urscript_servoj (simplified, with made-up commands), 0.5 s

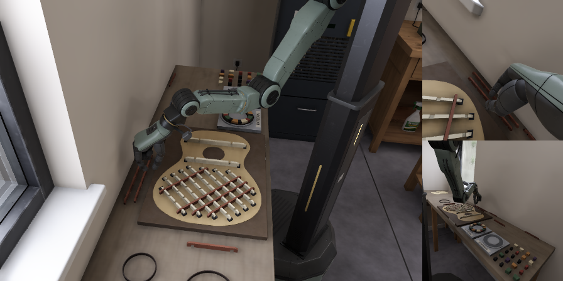R joints -77 30 76 -14 -71 22, 268 674 76, 0 1 -100, 58 82 1, 3, tips 20 40 149, 21 72 150, 8 52 90, -14 48 80. Torso joints 723. Base. Camera -423 1206 865, 50 -61 -61, -75 -66 5
servoj([-1.3368, 0.5260, 1.3298, -0.2363, -1.2415, 0.3880])
rq_move(249)
set_thumb([0.020, 0.040, 0.149])
set_index([0.021, 0.072, 0.150])
set_middle([0.008, 0.052, 0.090])
set_ring([-0.014, 0.048, 0.080])
set_torso([0.723])
set_base([0.000, 0.000, 0.0000])

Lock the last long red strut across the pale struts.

servoj([-1.3788, 0.6351, 1.0999, -0.4579, -1.2795, 0.8146])
set_base([0.000, 0.000, 0.0002])
